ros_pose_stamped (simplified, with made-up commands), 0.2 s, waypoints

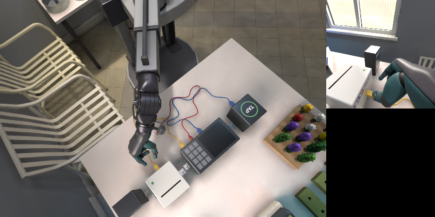R 748 -389 122, 55 5 -83, 9 -100 0, 13, tips 15 25 122, 15 70 123, 6 37 87, -8 31 78, -18 32 70. Base. Camera 879 -308 906, -34 8 -94, 49 86 -10
pose: {position: {x: 0.7479, y: -0.3886, z: 0.1224}, orientation: {x: -0.956, y: -0.045, z: -0.289, w: 0.014}}
gripper: {position: 0.0134}
thumb: {thumb_x: 0.0149, thumb_y: 0.0249, thumb_z: 0.1222}
index: {index_x: 0.0150, index_y: 0.0699, index_z: 0.1229}
middle: {middle_x: 0.0064, middle_y: 0.0366, middle_z: 0.0867}
ring: {ring_x: -0.0084, ring_y: 0.0310, ring_z: 0.0783}
little: {little_x: -0.0183, little_y: 0.0324, little_z: 0.0700}
base: {forward: 0.0000, left: 0.0000, turn_left: 0.000}

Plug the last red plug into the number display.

pose: {position: {x: 0.7188, y: -0.3572, z: 0.1065}, orientation: {x: -0.954, y: 0.087, z: -0.286, w: -0.024}}
gripper: {position: 0.0156}
thumb: {thumb_x: 0.0150, thumb_y: 0.0232, thumb_z: 0.1222}
index: {index_x: 0.0150, index_y: 0.0718, index_z: 0.1229}
middle: {middle_x: 0.0064, middle_y: 0.0364, middle_z: 0.0863}
ring: {ring_x: -0.0084, ring_y: 0.0310, ring_z: 0.0781}
little: {little_x: -0.0180, little_y: 0.0326, little_z: 0.0705}
base: {forward: 0.0001, left: -0.0001, turn_left: 0.000}
